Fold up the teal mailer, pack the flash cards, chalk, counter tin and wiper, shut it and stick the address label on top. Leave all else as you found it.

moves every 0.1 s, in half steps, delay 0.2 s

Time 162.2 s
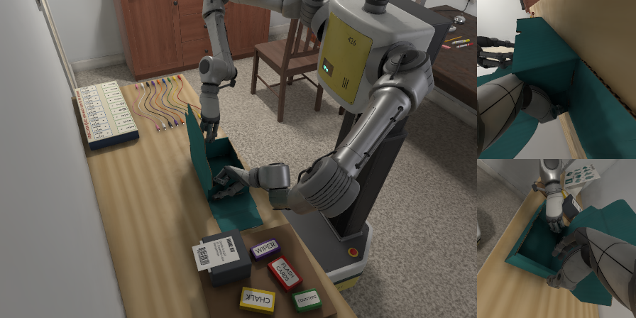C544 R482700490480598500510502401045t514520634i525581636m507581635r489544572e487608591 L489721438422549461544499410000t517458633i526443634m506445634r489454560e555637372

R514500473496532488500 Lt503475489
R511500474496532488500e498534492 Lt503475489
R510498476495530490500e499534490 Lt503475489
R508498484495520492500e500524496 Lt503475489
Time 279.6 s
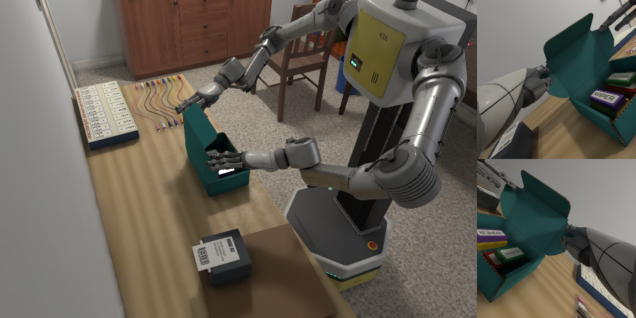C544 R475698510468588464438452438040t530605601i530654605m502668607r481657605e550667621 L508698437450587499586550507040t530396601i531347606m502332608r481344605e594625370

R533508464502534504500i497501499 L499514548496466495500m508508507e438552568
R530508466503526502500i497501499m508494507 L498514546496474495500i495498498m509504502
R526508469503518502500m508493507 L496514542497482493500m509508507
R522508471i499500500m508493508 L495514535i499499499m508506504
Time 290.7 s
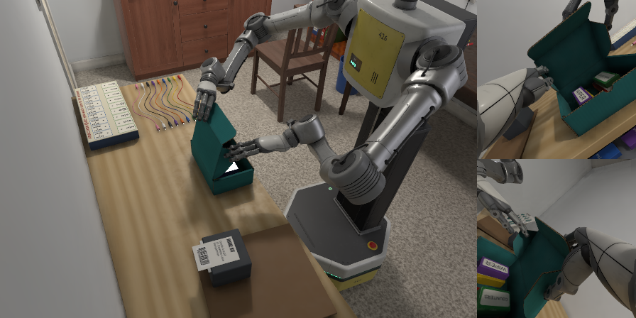C544 R480682489478569431508431428092t510496633i524604635m507604635r489605631e533653615 L521705458455588486584547528041t530396601i529345605m503333608r481344605e579647389

R540522510502490513500t501507501 L526516511503502488500m506502502
R540526510501490514500t501507501i502498501 L524518510503502488500m505503503
R538528511499490513500 L524518510503502488500m505503503e500504504
R534528509501492510500t501507501i502497501 L521516508502502489500e497502505
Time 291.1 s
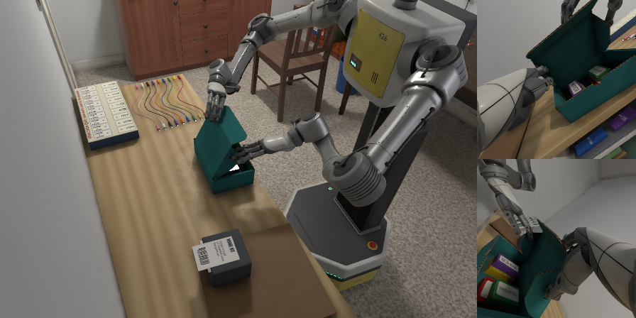C544 R488686493475567430519433428091t510497633i524605635m507604635r489605631e538656619 L527708460462592488587540529040t530396601i529345605m505334609r481344605e580650390

R521518503501496505500 L511508504
Rt501506501
Ri501496500
Lm504500500
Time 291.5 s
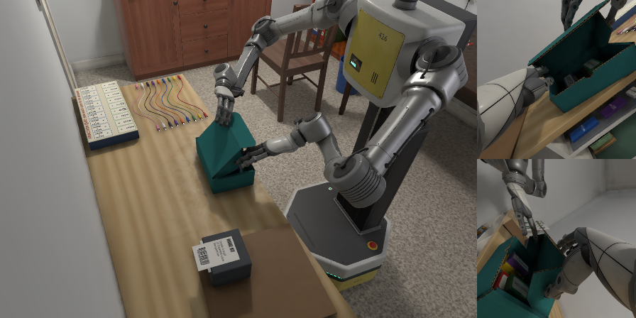C544 R493691494474566429526434429089t510499634i525605635m507604635r489605631e541658620 L530711462467594490589535529039t530396601i529345605m505336612r481344605e580650390

Rt501505501i500496501 Lm504499499
hold
Rt501504501 L508498502m504498498
L528498508
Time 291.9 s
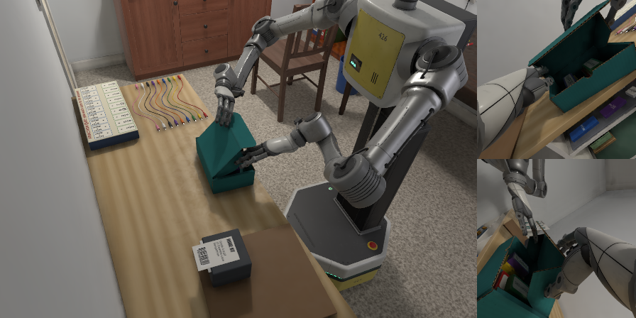C544 R493691494474566429526434429089t510499634i525604635m507604635r489605631e540658620 L530711462467594490589535529039t530396601i529345605m505336612r481344605e580650390

L547498514m504498498e505516508
L558498521499502497500e504520512
R508502502500502500500t500502501 L561496530500506496500m504499498e502522515
R520508505499508497500t500501500i500501499 L566494542501510491500m504500500e497524521
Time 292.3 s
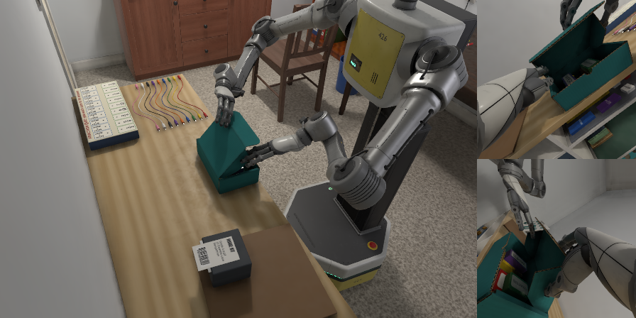C544 R493691494474566429526435429086t510501634i525601636m507604635r489605631e540658620 L537711464467594490589534529040t530396601i529345605m505334610r481344605e581653391

R532512510498512496500i500502499 L570492551500514488500m504500500e492524528
R535516512498512496500t500499500r500499500 L571492557501516487500e490524532
R534518513496510491500t500503500i500499500m500498500r500496500 L558490558502520489500i499500500m506500500e486516531
R529520513494506487500t500505501i500497501r500494500 L523488558500528493500e471492525
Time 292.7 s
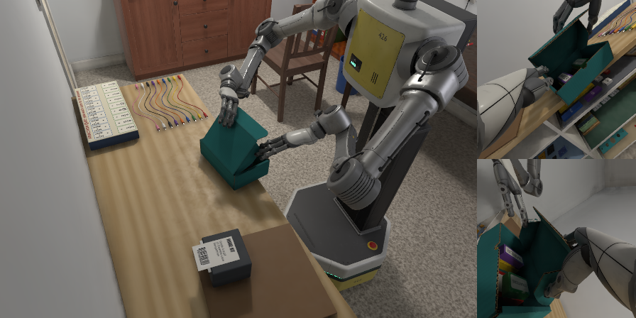C544 R498693497470566431520434428089t510499634i525603635m507604635r489605631e547662623 L553710475474596494594527523040t530396601i530345604m503334610r481344605e581660397

R523522512492502486500t500505501i500498501 L494482560499534497500m507500499e459468522
R513526506t500503500i500497500m500498500r500496500 L478474564498534499500m505500499e452460522
R506522501t500501500i500498500 L473468563500528500500m502498497e455462529
R504514500501500498500i500497500 L465462558500516500500m499499498e458470535
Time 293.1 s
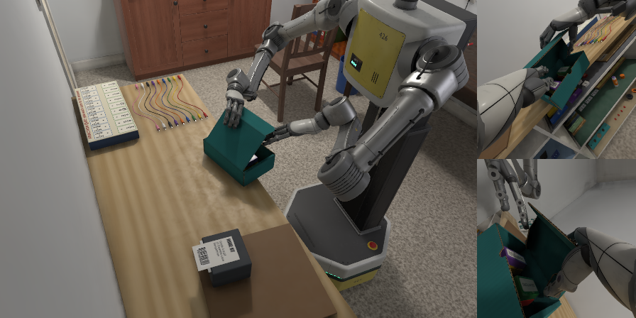C544 R502697499474566429513429430086t510500635i525603636m506602635r489599631e553666625 L554707486476597499597525505039t530396601i529345604m508336611r481344606e576659402

Rt499500500i501497501 L457464549m496499500e462474533
Rt499500500i503496501m500501500 L446482531m496500501e473478521
Rt499500499 L450494514m496500501e484480507
Rt499501500 L470496503m498501500e491486499
